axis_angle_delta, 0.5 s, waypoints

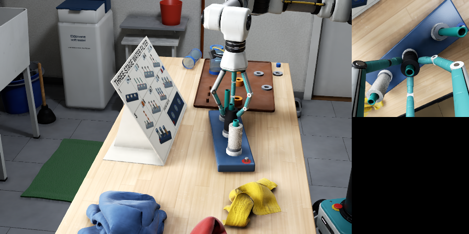R 596 69 936, 0 0 -100, -98 -18 0, 40, tips 0 -26 199, 22 13 199, -24 13 199. Base. Camera 1021 1438 1642, -16 -88 -46, -98 18 0

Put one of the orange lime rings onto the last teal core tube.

position: -1.6 -4.6 6.1; gripper: 5.3; thumb: 0.0 -0.6 0.0; index: 0.7 0.4 0.0; middle: -0.5 0.3 0.0
base: 0.0 0.0 0.0
